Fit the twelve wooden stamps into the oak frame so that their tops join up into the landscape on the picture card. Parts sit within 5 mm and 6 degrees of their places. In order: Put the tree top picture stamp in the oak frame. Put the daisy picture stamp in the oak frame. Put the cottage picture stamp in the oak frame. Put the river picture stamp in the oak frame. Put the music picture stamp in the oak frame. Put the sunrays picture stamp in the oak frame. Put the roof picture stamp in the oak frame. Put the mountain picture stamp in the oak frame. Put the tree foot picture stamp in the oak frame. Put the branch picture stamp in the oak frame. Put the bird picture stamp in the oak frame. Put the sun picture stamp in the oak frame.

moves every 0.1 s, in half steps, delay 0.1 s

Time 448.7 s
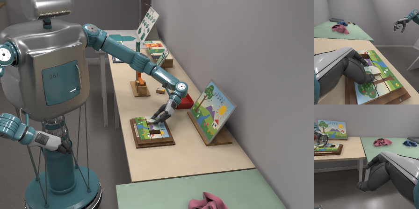C528 R417675483519582554594500467034t515513624i515580626m506544574e323654496 L504698580423563485480500598016t515475624i515433625m507456563e482646647

Lt500501500i500499500
Lt500502500i500499500
Lt500502500i500498500
Lt500502500i500498500
hold
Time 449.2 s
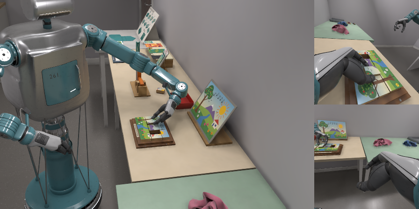C528 R417675483519582554594500467034t515513624i515580625m506544574e323654496 L504698580424563485480500598020t515478624i515430625m507456563e482646647

Li500498500m500501504
Li500498500m500500506
Lm500500506
L500494500m500500506
L500484500m500500505
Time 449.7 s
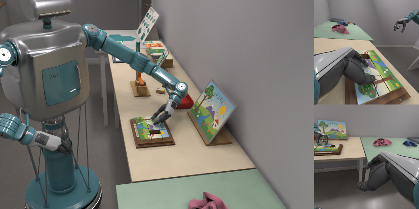C528 R417675483519582554595500467034t515513624i515580626m506544574e323654496 L504698580424563485480500598022t515479624i515427625m507456569e482646647

L500478500m500501503e507486517
L500476500m500500502
L500482500
L500492500
L500498500
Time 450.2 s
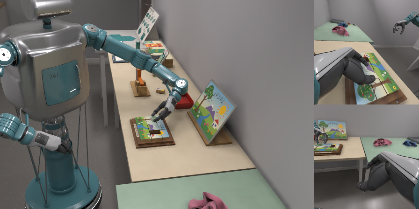C528 R416675483519582554594500467034t515513624i515580626m506544574e323654496 L504693580424563485480500598022t515479624i515427625m507457573e483644651

hold
hold
L510494520499492496500t500506500i500495500
L519486543501482492500t500511500i500489500
L526484570503472488500t500512500i500489500
